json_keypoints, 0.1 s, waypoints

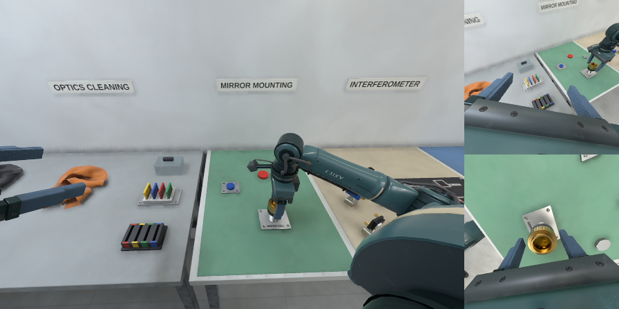R 381 -313 78, 0 1 -100, 87 -50 0, 70. L 435 135 336, 59 -65 -48, -80 -55 -24, 110. Base. Camera 109 -37 528, 74 -34 -58, -42 -91 0
{"right": {"points": [380.7, -314.0, 198.5, 341.8, -290.8, 78.6, 419.5, -335.4, 78.3]}, "left": {"points": [364.3, 213.3, 393.2, 383.2, 99.5, 320.3, 487.1, 171.3, 351.2]}, "base": [0.0, 0.0, 0.000]}

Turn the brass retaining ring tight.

{"right": {"points": [380.6, -316.4, 200.5, 350.1, -297.8, 80.6, 411.3, -332.9, 80.4]}, "base": [0.5, 0.2, 0.000]}
